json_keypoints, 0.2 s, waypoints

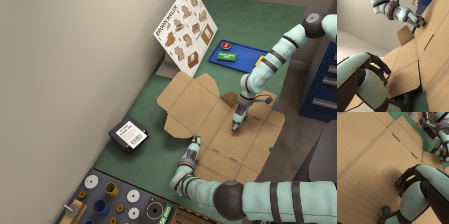R 443 -50 2, -2 -12 -99, 17 98 -12, 27, tips 13 11 90, 13 65 90, 6 37 62. L 557 145 24, 41 -50 -76, -3 83 -56, 29, tips 13 -11 91, 13 -68 92, 5 -37 62. Base. Camera 247 565 996, 41 -43 -81, -83 -54 -13
{"right": {"points": [445.8, -35.7, 121.0, 439.1, -72.8, 4.6, 447.2, -26.4, -1.0], "thumb": [12.8, 10.9, 90.5], "index": [13.5, 64.9, 89.8], "middle": [5.6, 36.8, 61.8]}, "left": {"points": [507.5, 204.9, 115.5, 556.3, 164.9, 10.5, 557.8, 124.6, 38.0], "thumb": [12.8, -10.7, 90.5], "index": [13.1, -67.7, 91.5], "middle": [5.3, -36.6, 62.2]}, "base": [0.0, 0.0, 0.000]}

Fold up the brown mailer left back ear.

{"right": {"points": [446.0, -36.8, 111.5, 438.2, -78.4, -3.8, 446.9, -27.3, -10.9], "thumb": [12.7, 11.0, 90.5], "index": [11.4, 76.5, 96.1], "middle": [5.6, 36.9, 61.6]}, "left": {"points": [475.4, 185.4, 143.1, 521.9, 146.7, 36.8, 522.6, 106.3, 62.6], "thumb": [13.2, -11.5, 90.6], "index": [12.5, -68.1, 91.4], "middle": [5.3, -36.6, 62.3]}, "base": [0.1, 0.2, 0.000]}
